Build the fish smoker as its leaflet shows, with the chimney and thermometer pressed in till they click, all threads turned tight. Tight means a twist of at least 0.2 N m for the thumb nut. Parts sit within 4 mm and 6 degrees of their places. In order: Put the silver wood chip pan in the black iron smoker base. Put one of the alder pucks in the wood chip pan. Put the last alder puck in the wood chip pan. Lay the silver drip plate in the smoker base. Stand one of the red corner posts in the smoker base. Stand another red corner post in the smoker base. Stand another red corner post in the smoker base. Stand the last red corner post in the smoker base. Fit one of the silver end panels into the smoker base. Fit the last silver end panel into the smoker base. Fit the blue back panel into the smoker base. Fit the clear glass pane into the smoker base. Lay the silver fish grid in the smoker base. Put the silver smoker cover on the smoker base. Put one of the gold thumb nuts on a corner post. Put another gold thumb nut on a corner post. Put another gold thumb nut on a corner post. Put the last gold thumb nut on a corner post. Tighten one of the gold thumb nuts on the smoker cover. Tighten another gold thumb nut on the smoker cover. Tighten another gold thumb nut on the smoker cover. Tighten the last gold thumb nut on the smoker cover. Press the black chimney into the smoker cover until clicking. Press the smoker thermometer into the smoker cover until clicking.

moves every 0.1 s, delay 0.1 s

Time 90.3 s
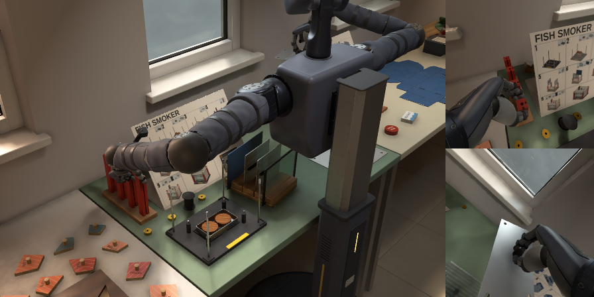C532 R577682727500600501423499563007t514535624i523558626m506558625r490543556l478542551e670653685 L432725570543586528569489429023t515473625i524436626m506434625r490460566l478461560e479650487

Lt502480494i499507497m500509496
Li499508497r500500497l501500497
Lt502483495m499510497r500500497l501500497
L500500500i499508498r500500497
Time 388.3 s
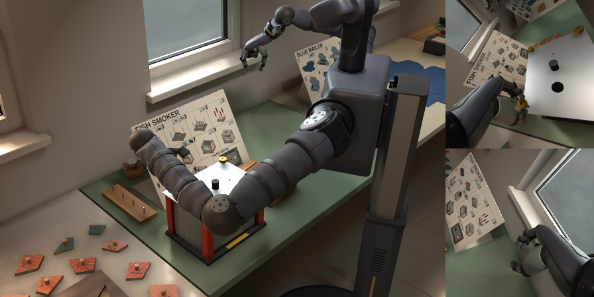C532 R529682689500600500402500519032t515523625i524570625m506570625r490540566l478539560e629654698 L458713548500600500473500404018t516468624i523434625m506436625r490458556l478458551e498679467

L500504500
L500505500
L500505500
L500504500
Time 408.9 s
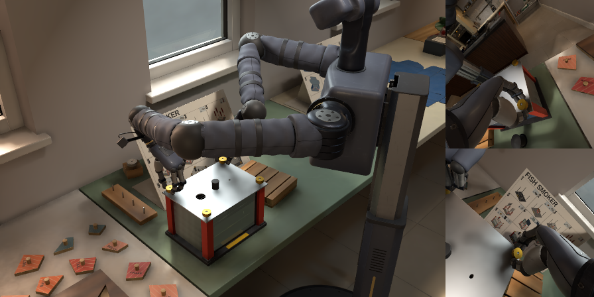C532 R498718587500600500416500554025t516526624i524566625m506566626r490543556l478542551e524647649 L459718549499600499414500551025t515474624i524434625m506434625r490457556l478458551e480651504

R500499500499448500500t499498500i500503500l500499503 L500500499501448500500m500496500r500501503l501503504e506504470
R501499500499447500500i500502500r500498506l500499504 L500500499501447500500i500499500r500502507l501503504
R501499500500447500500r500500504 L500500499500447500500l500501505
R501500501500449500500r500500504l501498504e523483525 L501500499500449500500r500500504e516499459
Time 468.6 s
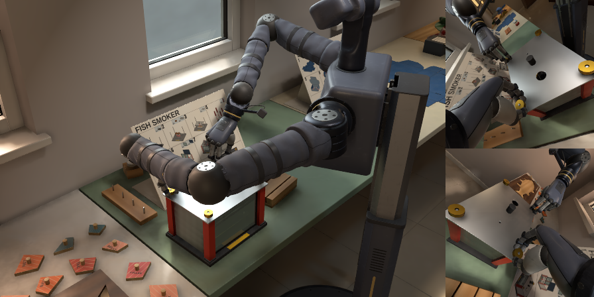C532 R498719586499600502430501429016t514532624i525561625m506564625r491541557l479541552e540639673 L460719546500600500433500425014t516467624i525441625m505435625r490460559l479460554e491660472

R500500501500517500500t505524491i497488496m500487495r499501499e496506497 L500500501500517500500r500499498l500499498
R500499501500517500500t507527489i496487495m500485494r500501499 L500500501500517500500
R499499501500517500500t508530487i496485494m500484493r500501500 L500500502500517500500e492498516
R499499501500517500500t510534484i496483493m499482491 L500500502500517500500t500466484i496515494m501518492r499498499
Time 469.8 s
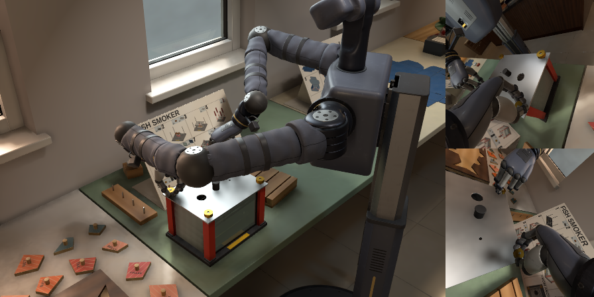C532 R498719586501600501400501495013t508533623i525558625m506565625r490543556l478542551e532647665 L460719545500600500400500490004t521461623i523448623m507437625r490457556l478458551e483660489

R499499503501516500500 L501499506500515501500
R500499504500511500500t521533484m498479490 L501499506500510501500t490473486i499505498
R500499504t523534483 Lt490475487i498508497
Lt498470485i497510496m500517493
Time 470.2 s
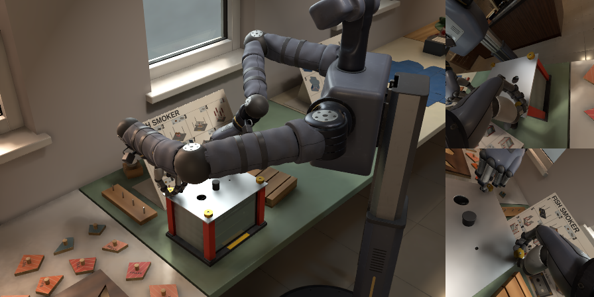C532 R498719585501600501401501514012t505534622i525557624m508566625r490543556l478542551e529649660 L459720545500600500401500511002t522460622i523449622m505438624r490457556l478458551e482659492

hold
R501500503500500500500 L501499502500500500500
Lt497471484i498512495m499518492
L500500503
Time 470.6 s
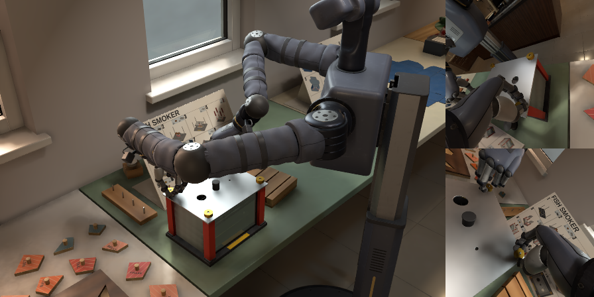C532 R498719585500600501401500514012t505534622i525557624m507566625r490543556l478542551e529649660 L459719545500600500401500511000t523458622i522448623m506438625r490457556l478458551e482659492

R500500503t524534483i496486493m498478489
hold
Lt498471484i499513494m501518492
R500500502500500500500 L500500502500500500500
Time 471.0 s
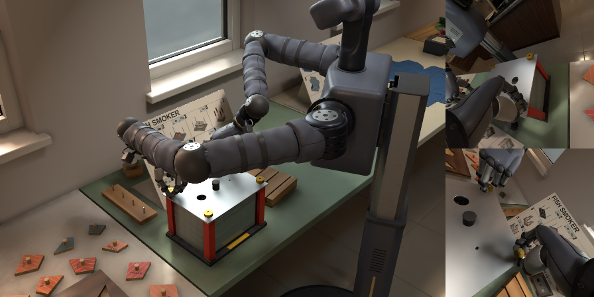C532 R498719585500600501401500513012t505534622i525557624m504565625r490543556l478542551e529649660 L460720545500600499401500512000t523458622i521448623m504438624r490457556l478458551e482660492

Ri495485493m502480490 Lt497472484i499512494
Lm499518492
hold
Rt515523492i497489496m499485494 Lt498476486i499511494m499517492
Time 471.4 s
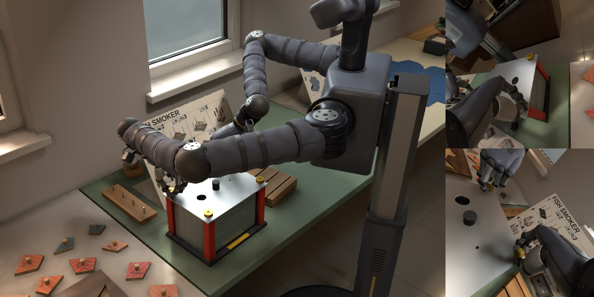C532 R498719585500600501401500512013t506534622i524557624m506566625r490543556l478542551e529649660 L460720545501600500401501512000t524456622i521447624m506439624r490457556l478458551e482660492

Rt504505499i499497499m499496499 Lt495492494i500503498m501508496r500501502l500501501
Rt498499500i500500499m499501500 Lt492515502i501490501m501495500r500502506l501501503
Rt499498500i500501500m500502500 Lt491528504i502483502m501488501l501502507
Rt500497500i500503500m500503500 Lt490531505i502484502m501488501
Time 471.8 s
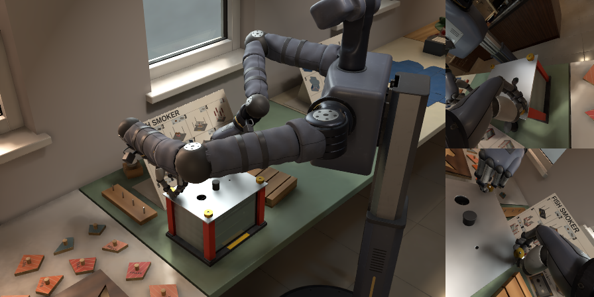C532 R498719585500600501401500513015t506533623i525559625m504567625r490543556l478542551e529649660 L460720545501600499401501512000t524452618i521442624m505440624r490459558l478459552e482660492

Rt502493500i500506500m500505500r500500501l500500501 Lt489532505i502488501m502491501r500500502l500501504
Rt506491501i500510500m501507500r500500503l500499504 Lt494516501m501497500r500500502
Rt507493501i500510500m501503500r500499504l500499503 Lt499501501i501497500m501500500r500500502l500500502
Rt506497501i498506501m501499500r500498507l501498505 Lt502494501m500501500r500500502
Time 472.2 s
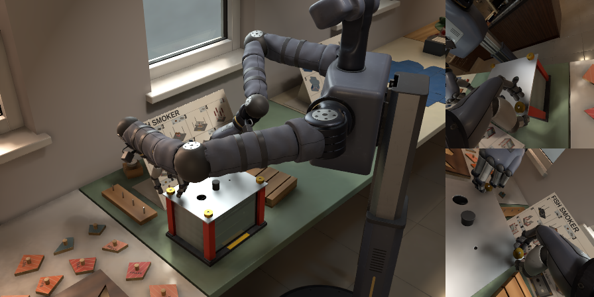C532 R498719586500600501401500514028t508526623i525565625m505572625r490543557l478541552e529649660 L459719545500600499401500512042t513485623i524427626m506428625r490459563l478461558e482659493

Rt504499501i498502501m501497500l500499503 Lt502493500i500500499r500500502
Rr500500503l500500503 Lt502495500i500501500r500500502
Ri500499500r500500502l500500502 Li500502500
Rr500500502
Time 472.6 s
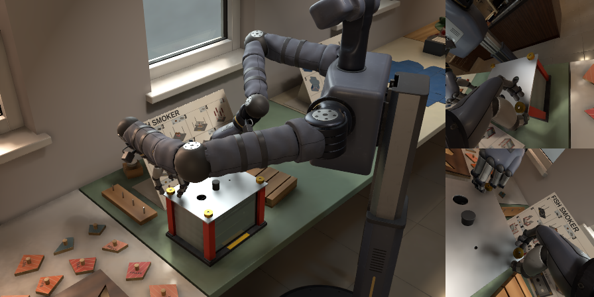C532 R498719586500600501401500513034t514523624i524571626m506571625r490541564l478540557e529649660 L460719545500600499401500512036t515479624i524427625m506429625r490460565l478461560e482660493

Rl501500501 Lt500499500i500503499
Rr500499501l501500501
Rt501500500 Li500503500
Lt500498500i500500501m500501500
Rl500499501 Lt501491499i499502500m500504499r500500498l501500498
Lt501485497i499506499m500507498r500500497
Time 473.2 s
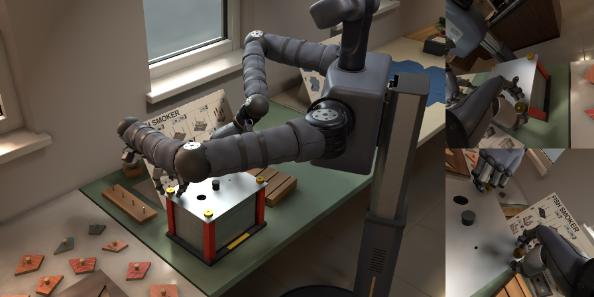C532 R498719586500600501401500513033t515523624i524571625m506571625r490540566l479540559e529649660 L460719545500600499401500512033t515477624i524430625m506429625r490459566l478461560e482660492

Rt500505500i500495500m500495500 L500500501t500497500i500504500m500504500r500500501l501500500
R500499501500502499500 L500500504t499504501m500503501r500500502l500500501
R500499503501504499500t500505500i500495500m500495500 L501500505500501501500i500502501
R500500502500504500500t500505500i500495500m500494500 L501500504500502501500i500504501m500504501
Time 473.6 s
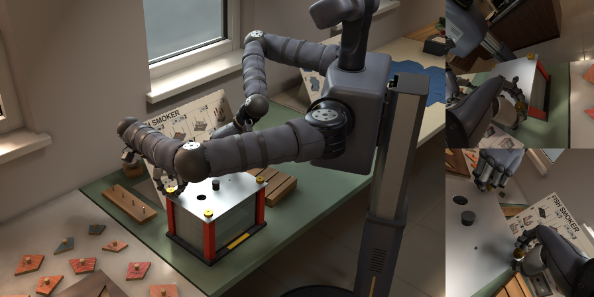C532 R498719586501600501401501514026t515526624i524567625m506567626r490540566l479539560e529649660 L459719546500600499401500512022t516472624i524435625m506435625r490460566l479461559e482660493

R500500501500502500500t500504500i500495500 L501500502500502500500i500504500m500504500
R500500500500502500500t500504500i500499500m500499500 L500501500i500506500m500505500
R500500500t500502499i499497499m500497498 L499501500501501500500i500507500m500505500
R500500500500501500500t501517495i498491497m500490496r500501498l500501498 L500501499500502500500m500501500
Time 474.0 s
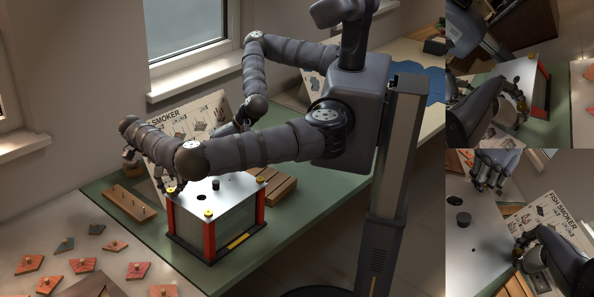C532 R498719586501600501402501519020t515529625i524564626m506565626r490540566l479539560e529649659 L460719547500600499401500514022t515475624i524439626m506438625r490460566l479461559e482660494

R500500500500502500500t503529488i497484494m499483492r500500497l501500497 L499501499500502500500t500496499i499502499m500502499
Rt504535483i497480492m499480490r500500497l501501497 Lt502480495i498507496m499508496r500500498l500500499
R500500500500501500500t504534484i497481493r500500497l501501497 L499501500500501501500t503467488i497514493m499515492r500500497l500500497
R500500501500502500500m499480491r500500497 L500501500500502501500t504464484i497519491m499518490l501500497
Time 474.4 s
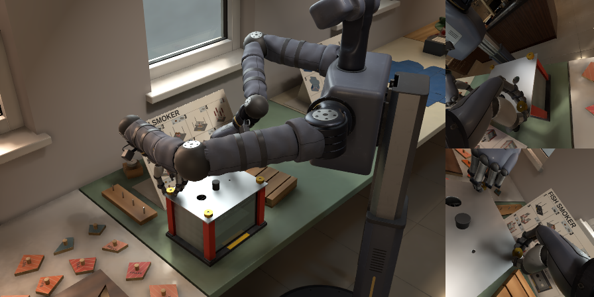C532 R498719586501600501402501521016t515532624i524562625m506564625r490540563l479539557e528650659 L460719547500600500401500516018t515473624i524441626m506439626r490460566l479461559e482660494

Rr500500497l500500498 L500500500500502500500t503466486i497518493r500500497
R500500501500502500500r500500497l500500498 L500500500500502500500t502467487m499518492r500500497l501499498
L500500500500502500500t502465485i495518493m499519491l501500498
R500500501500502499500r500501497l500501498 Lr500500497l500500498
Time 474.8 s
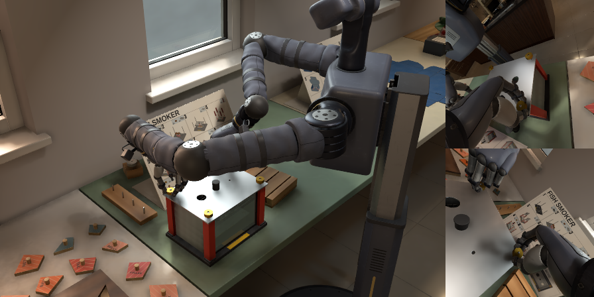C532 R498719586501600501403501523016t515532624i524562625m506564625r490540560l479540554e528650658 L460719547500600500402500519015t516471624i524443625m506440625r490460562l479461556e482660494

R500500501500504499500 L500501501500503500500l500500498
R501500501500508500500 L500501501500508500500r500499497l500500498
R501500501501511500500r500501499l500501498 L499501501500512500500e499492506
R501500501501513500500 L499501500500513500500t500464484i498519491r500499498l500499498e497488509
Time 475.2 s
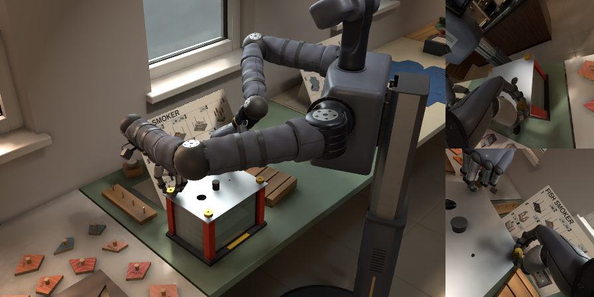C532 R498719586501600501404501529016t514532624i524562625m506564626r490541557l478541552e527651657 L460719547500600500403500525016t518472624i522442626m507441625r490460559l479460553e481660495

R501500501500514500500 L499501500500514500500
R500500501500515499500t507534484r499501499 L499501500500515501500
R500500501500515499500e496502489 L500500500500515501500t496465485i494514494r499499499l500499499e498491507
R501500502500515500500 L500500500499514500500e499486508
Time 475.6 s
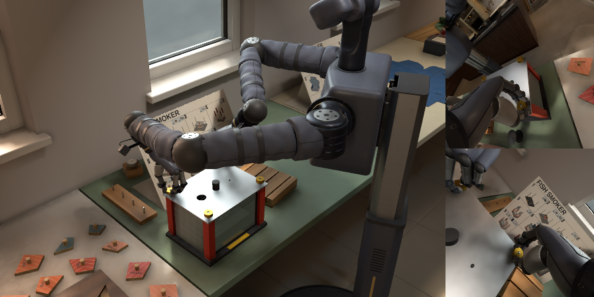C532 R498719586501600501412501547015t511533623i524561625m505564626r490542556l478542551e525653652 L460719547500600500410500544012t521471624i528445624m507441625r490459557l479459552e481656498

R501500502500514500500t511533484r500501500 L500500500499514500500
R501500502500513499500 L500500500500514500500t493466484m498516491r500499499
R501499502501511499500 L500500500500511500500
R501499502501507500500t515533484m500479490 L500500501500506500500t490467485i496516493m500517491
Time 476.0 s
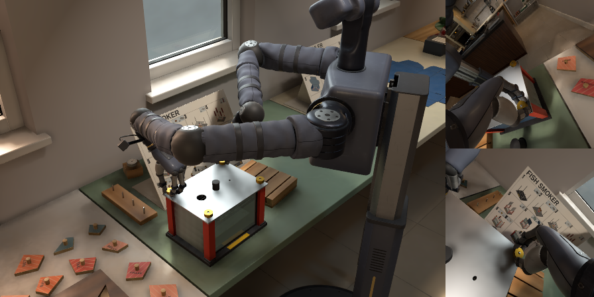C532 R498719586501600500423501564014t508533623i524560625m505564626r490543556l478542551e523654648 L460719547500600500421500561012t523470624i525443625m505442625r490458556l478459551e480653501

hold
Lt489469486
Rt517534483m497478489 L500500500t487468485m498516492
R500500500500500500500 L501500502500500500500i496511495m495518491
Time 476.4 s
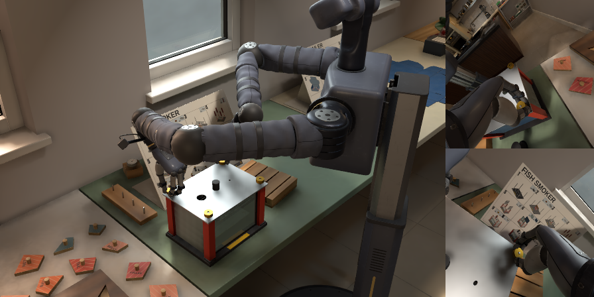C532 R498719586501600501427500568014t508533623i525560625m508564626r490543556l478542551e523655647 L459719546500600500423500564011t522469623i525446624m510440625r490457556l478459551e480653501

hold
Rt518534483 Li498504498m500521489
Lt493471486i499501500m504523487
Rt519535482
